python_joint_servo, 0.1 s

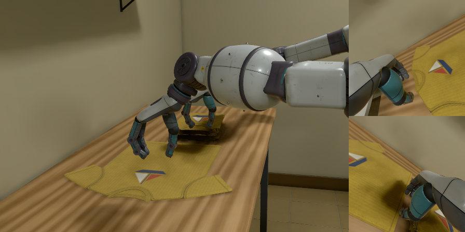R joints 96 33 -78 112 37 -87 74, 723 -5 898, 0 -1 -100, 100 1 0, 47, tips 22 24 153, 30 91 154, 6 92 154. L joints 96 74 -72 109 57 -62 48, 733 445 947, 0 1 -100, -99 -13 0, 48, tips 21 -24 153, 30 -91 154, 6 -92 154. Torso joints 429. Base. Camera 355 1431 1325, 30 -92 -26, -95 -30 -4
right.servo_j([1.675, 0.577, -1.355, 1.951, 0.653, -1.519, 1.293])
right.gripper.move(0.047)
right.move_thumb(0.022, 0.024, 0.153)
right.move_index(0.030, 0.091, 0.154)
right.move_middle(0.006, 0.092, 0.154)
left.servo_j([1.672, 1.299, -1.248, 1.899, 0.990, -1.090, 0.838])
left.gripper.move(0.048)
left.move_thumb(0.021, -0.024, 0.153)
left.move_index(0.030, -0.091, 0.154)
left.move_middle(0.006, -0.092, 0.154)
torso.move(0.429)
base.move(0.000, 0.000, 0.000)

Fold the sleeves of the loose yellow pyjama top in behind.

right.servo_j([1.660, 0.577, -1.361, 1.945, 0.635, -1.506, 1.295])
right.gripper.move(0.049)
right.move_thumb(0.021, 0.022, 0.153)
right.move_index(0.030, 0.092, 0.155)
left.servo_j([1.636, 1.297, -1.258, 1.912, 0.963, -1.048, 0.839])
left.gripper.move(0.050)
left.move_thumb(0.021, -0.023, 0.153)
left.move_index(0.030, -0.092, 0.155)
left.move_middle(0.005, -0.093, 0.154)
